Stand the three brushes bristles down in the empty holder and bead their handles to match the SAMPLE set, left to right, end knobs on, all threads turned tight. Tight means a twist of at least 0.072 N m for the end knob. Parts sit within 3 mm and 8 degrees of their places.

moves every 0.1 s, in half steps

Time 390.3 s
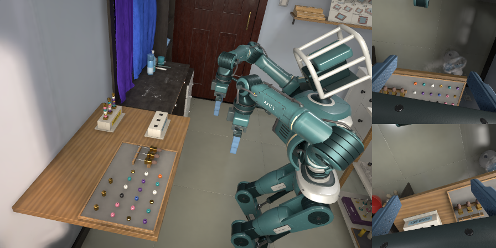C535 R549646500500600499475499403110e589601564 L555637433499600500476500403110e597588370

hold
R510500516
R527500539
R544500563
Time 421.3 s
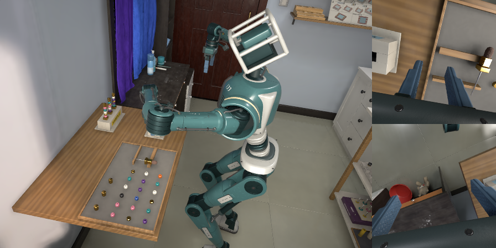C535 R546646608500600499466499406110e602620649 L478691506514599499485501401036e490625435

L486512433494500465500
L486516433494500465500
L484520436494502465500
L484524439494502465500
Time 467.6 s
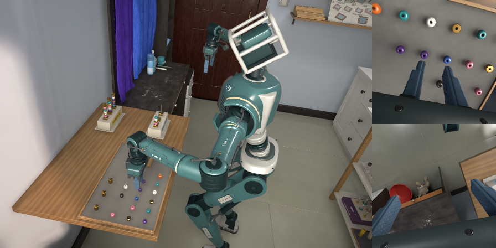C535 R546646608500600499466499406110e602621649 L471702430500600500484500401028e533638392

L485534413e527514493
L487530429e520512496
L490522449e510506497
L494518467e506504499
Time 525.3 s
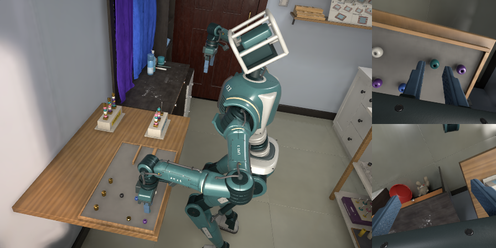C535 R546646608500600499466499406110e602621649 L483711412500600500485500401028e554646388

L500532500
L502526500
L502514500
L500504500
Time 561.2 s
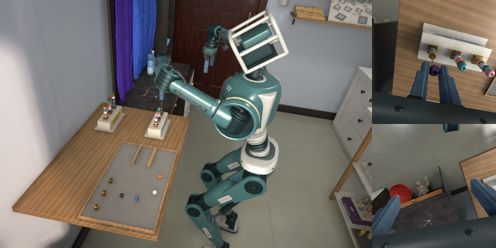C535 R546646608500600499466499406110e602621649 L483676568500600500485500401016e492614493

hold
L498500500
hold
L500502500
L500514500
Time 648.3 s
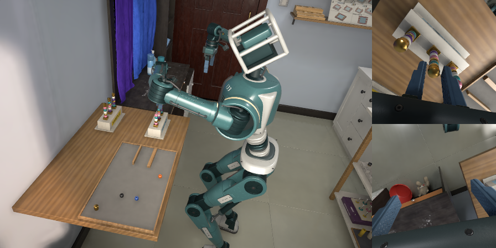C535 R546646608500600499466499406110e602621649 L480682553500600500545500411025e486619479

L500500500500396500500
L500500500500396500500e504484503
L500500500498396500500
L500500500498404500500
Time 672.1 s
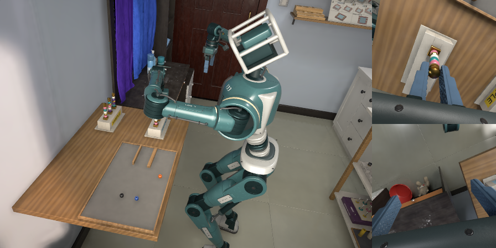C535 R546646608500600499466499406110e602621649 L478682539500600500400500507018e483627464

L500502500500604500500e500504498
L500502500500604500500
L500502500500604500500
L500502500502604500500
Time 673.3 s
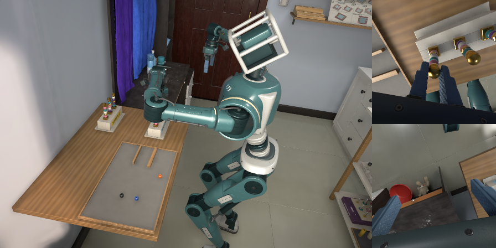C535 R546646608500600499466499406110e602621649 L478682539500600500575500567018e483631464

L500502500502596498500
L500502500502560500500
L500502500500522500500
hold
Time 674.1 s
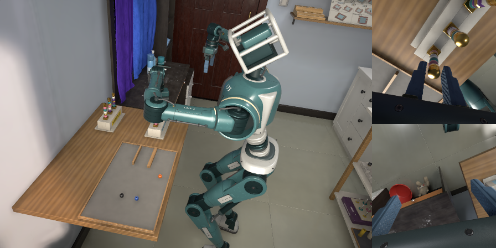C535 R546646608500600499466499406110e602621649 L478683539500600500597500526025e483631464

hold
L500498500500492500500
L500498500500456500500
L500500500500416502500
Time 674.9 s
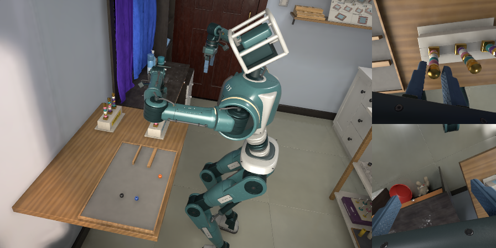C535 R546646608500600499466499406110e602621649 L478682539500600500539500592025e483630464

L500500500498398500500e500492504
L500500500500396500500
L500500500500396502500
L500500500498396500500e502492498
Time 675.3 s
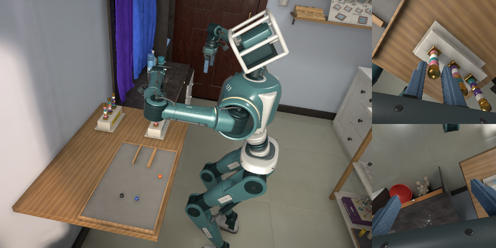C535 R546646608500600499466499406110e602620649 L478682539500600500463500593025e483629464

L500500500498396500500
L500500500500396500500
L500500500500396502500
L500500500498396500500e500492502
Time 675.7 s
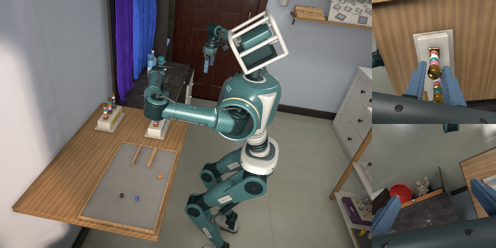C535 R546646608500600499466499406110e601621649 L478682539500600500408500539025e483628464

L500500500498398500500
L500500500500396502500
L502502500500396500500e502490498
L500500500500396500500
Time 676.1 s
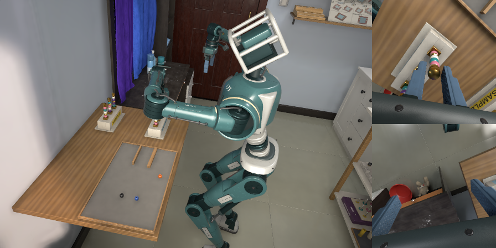C535 R546646608500600499466499406110e602621649 L478683539500600500407500464025e484626464

L500498500498396500500
L500500500500396500500
L500500500500396502500e502488498
L500500500498396500500
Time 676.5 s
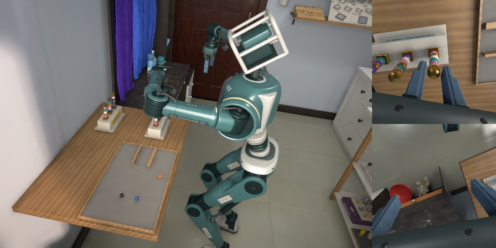C535 R546646608500600499466499406110e602621649 L478682539500600500460500408025e484625464

L500500500498396500500
L500500500500396500500
L500500500500398502500e502488498
L500500500500396502500
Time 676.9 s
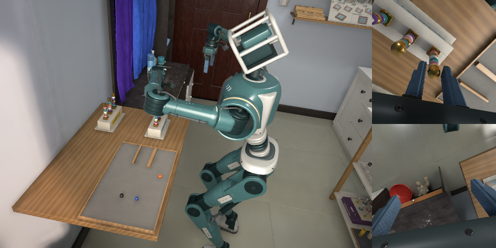C535 R546646608500600499466499406110e602621649 L478682539500600500536500407025e484623464

L500500500500396500500
L500500500500396500500e502490500
L500500500498396500500
L500500500498404500500
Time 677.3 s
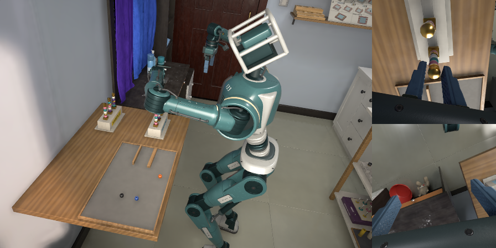C535 R546646608500600499466499406110e602621649 L478682539500600500591500459025e484621465

L500500500500440500500
hold
L500500500500496500500
L500500500500500500494
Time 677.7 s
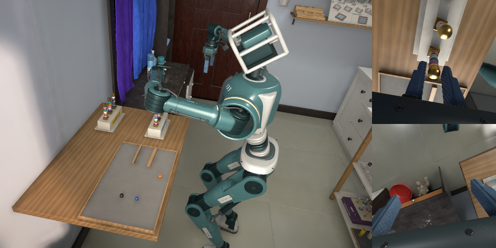C535 R546646608500600499466499406110e602621649 L478682539501600500599499485025e484620465

hold
L500500500500500500494
hold
L500500500500500500494
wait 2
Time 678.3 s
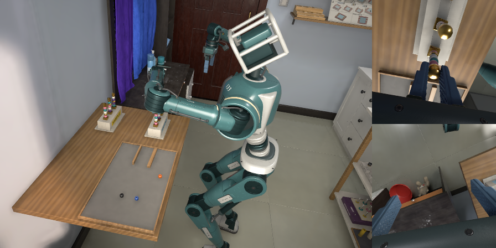C535 R546646608500600499466499406110e602621649 L478682539501600500599499485018e484621465

L500500500500544500500e500500502
L500500500500588500500
L500500500500604500500
L500500500502604500500e498508500
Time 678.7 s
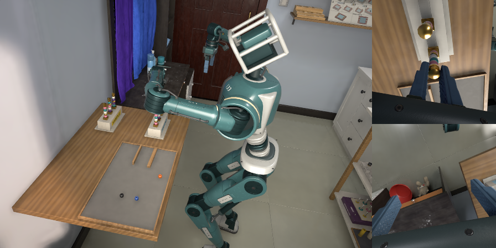C535 R546646608500600499466499406110e602621649 L478682539500600500579500438018e484622465

L500500500502604498500
L500500500500604500500
L500500500500602500500e500504498
L500500500500604498500
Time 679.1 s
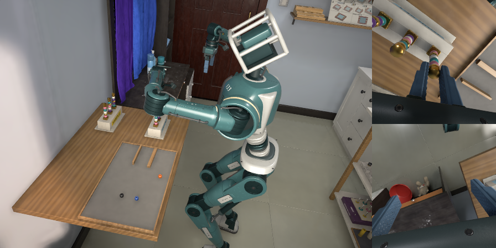C535 R546646608500600499466499406110e602621649 L478682539500600500513500401018e484623464

L500500500500604498500
L500500500502604500500
L500500500502604500500e500504496
L500500500500604500500
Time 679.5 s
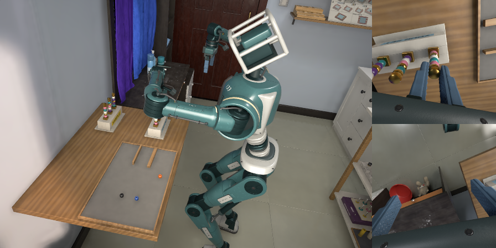C535 R546646608500600499466499406110e602621649 L478682539500600500439500421018e484625464

L500500500500604498500
L500500500500604498500
L500500500502604500500e500502498
L502500500502604500500
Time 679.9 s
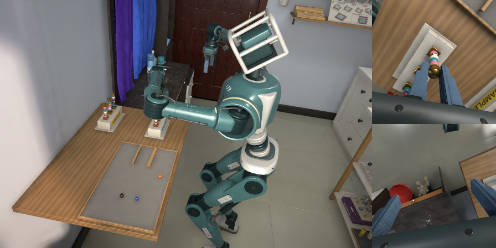C535 R546646608500600499466499406110e602621649 L478682539500600500401500487018e483627464

L502500500500604498500
L500500500500604498500
L500500500500604500500e500502498
L500500500500604500500
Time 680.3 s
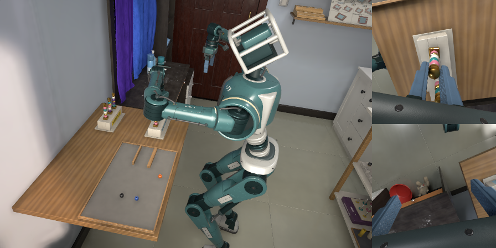C535 R546646608500600499466499406110e602621649 L478682539500600500421500561018e483628464

L500500500500604500500
L500500500500604498500e500504498
L500500500502604498500
L500500500502604500500
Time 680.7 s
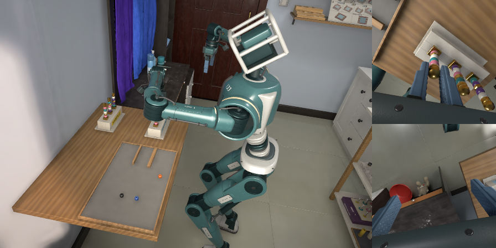C535 R546646608500600499466499406110e602621649 L478682539500600500486500599018e483629464

L500500500500604500500e500502500
L500500500500604500500
L500500500502604498500
L500500500502604498500e500502498
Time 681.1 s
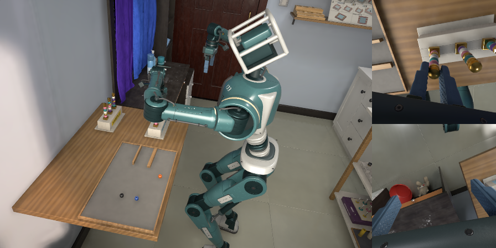C535 R546646608500600499466499406110e602621649 L478683539500600500560500580018e483631464

L500500500502604500500
L500500502500596500500
L500500500500560500500
hold
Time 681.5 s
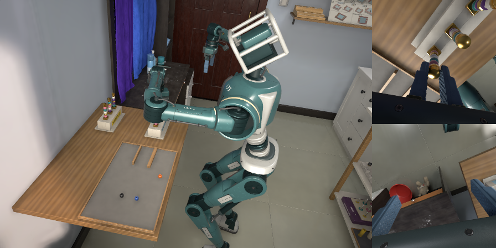C535 R546646608500600499466499406110e602621649 L478683539500600500596500528018e483631464

hold
hold
L500498500500500498510
L500498500500500500507
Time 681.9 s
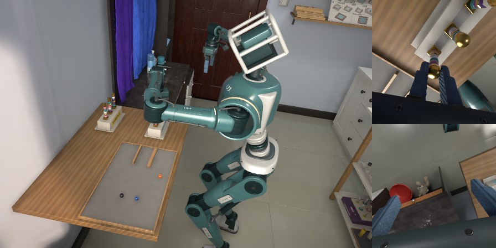C535 R546646608500600499466499406110e602621649 L478682539500600500596500527022e483631464

L500500500500500500500
hold
L500500500500478500500
L500500500500436500500e500494502
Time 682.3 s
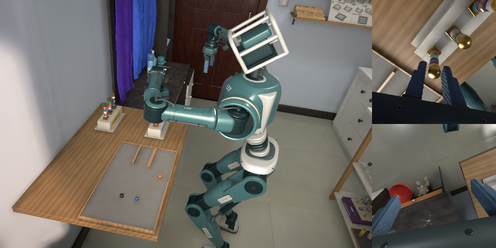C535 R546646608500600499466499406110e602621649 L478682539500600500592500539025e483631464

L500500500500406500500
L500500500500396500500
L500500500498396500500e500492504
L500500500498396500500
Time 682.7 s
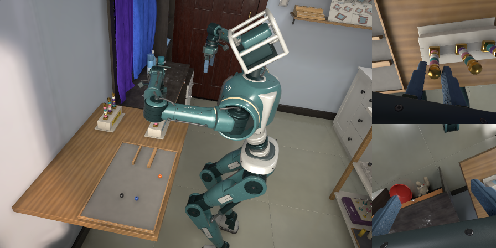C535 R546646608500600499466499406110e602621649 L478682539500600500539500592025e483630464

L500498502500396502500
L500500500500396502500
L500500500498396500500e500494502
L500500500498396500500
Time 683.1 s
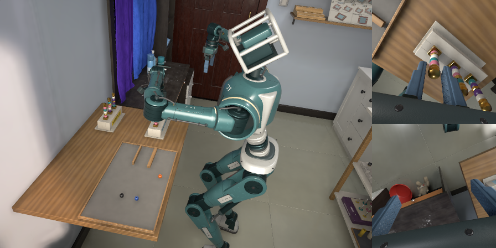C535 R546646608500600499466499406110e602620649 L478682539500600500463500593025e483629464

L500500500500396502500e502488498
L500500500500398500500
L500498500500396500500
L500498500498396500500
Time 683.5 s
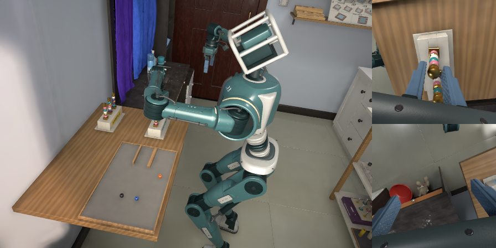C535 R546646608500600499466499406110e602621649 L478682539500600500408500540025e483628464

L500500500498396500500e500492504
L500500500500396500500
L500500500500396502500
L502502500498396500500e502490498
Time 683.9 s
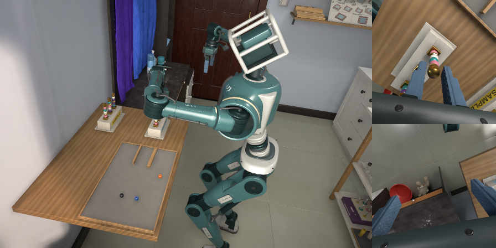C535 R546646608500600499466499406110e602621649 L478682539500600500407500463025e483627464

L500500500500396500500
L500498500500396500500
L500500500500396500500
L500500500498396500500e502488500
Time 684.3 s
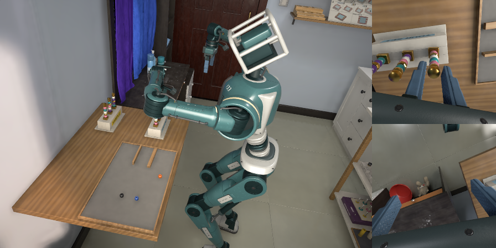C535 R546646608500600499466499406110e602621649 L478682539500600500460500408025e484625464

L500500500498398500500
L500500500500398502500
L500500500500396502500
L500500500500396500500e502486502
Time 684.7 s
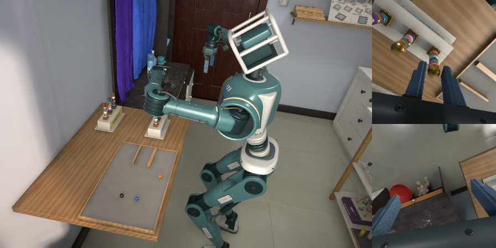C535 R546646608500600499466499406110e602621649 L478682539500600500536500407025e484623464

L500500500500396500500
L500498500498396500500
L500500500498396500500
L500500500500396502500
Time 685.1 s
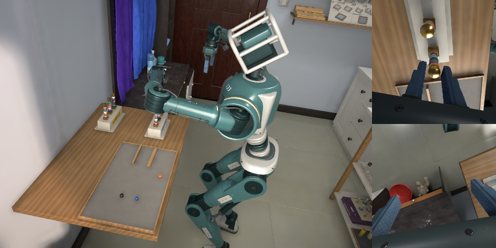C535 R546646608500600499466499406110e602621649 L478682539500600500591500459025e484621465

L500500500500420502500e502490500
L500500500500460500500
L500500500
hold
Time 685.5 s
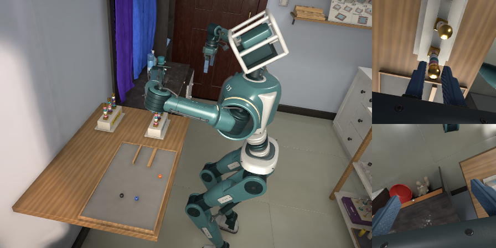C535 R546646608500600499466499406110e602621649 L478682539500600500599500485025e485620465

L500500500500502500494
L500500500
hold
L500500500500500500494
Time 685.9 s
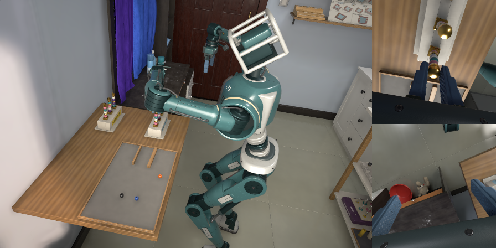C535 R546646608500600499466499406110e602621649 L478682539500600500599500485018e485620465

hold
L500500500500500500494
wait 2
L500500500500544500500
L500500500500586500500e498508502
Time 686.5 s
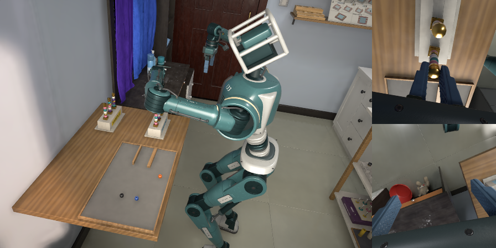C535 R546646608500600499466499406110e602621649 L478682539500600500593500463018e484620465

L500500500500602498500
L500500500502604498500
L500500500502604498500e500504496
L500500500500604500500
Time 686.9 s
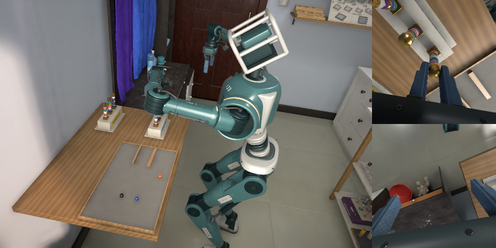C535 R546646608500600499466499406110e602621649 L478682539500600500541500409018e484622464

L500500500500604500500
L500500500500604500500
L500500500500604500500e498508502
L500500500500604498500
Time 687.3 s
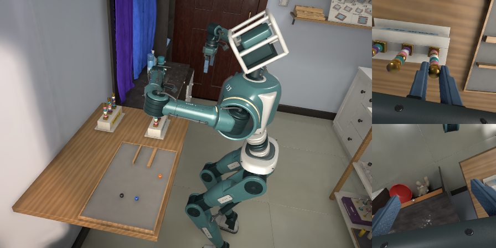C535 R546646608500600499466499406110e602621649 L478682539500600500464500407018e484625464

L500500500500604498500
L500500500502604500500e500504498
L500498500502604500500
L500498500500604500500
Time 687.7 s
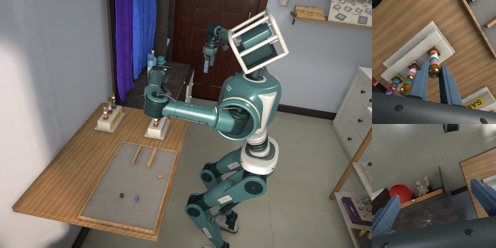C535 R546646608500600499466499406110e602621649 L478682539500600500409500459018e484626464

L500500500500604498500e500502498
L502500500500604498500
L502500500500604500500
L500500500502604500500
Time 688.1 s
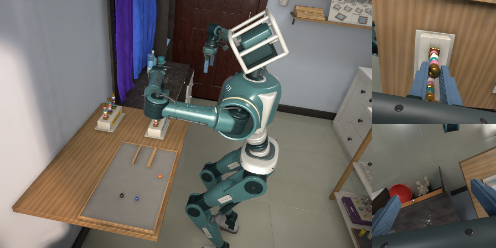C535 R546646608500600499466499406110e602621649 L478682539499600500406500535018e483627464

L500500500502604498500
L500500500500604498500e500502500
L500500500500604500500
L500500500500604500500
